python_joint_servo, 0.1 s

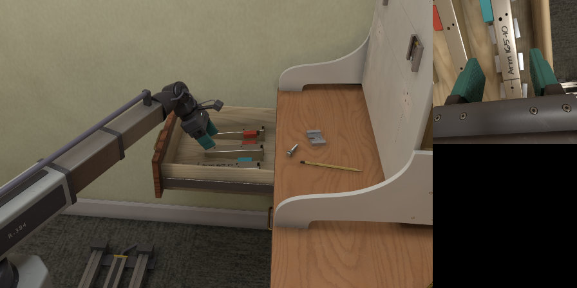R joints 25 164 164 -31 -77 -111, 709 -411 154, 0 -56 -83, -100 0 0, 60. Torso joints 424. Camera -577 -587 1051, 81 10 -58, 11 -99 -1
arm.servo_j([0.438, 0.164, 0.164, -0.547, -1.336, -1.940])
arm.gripper.move(0.060)
torso.move(0.424)

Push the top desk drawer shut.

arm.servo_j([0.361, 0.151, 0.151, -0.614, -1.360, -1.863])
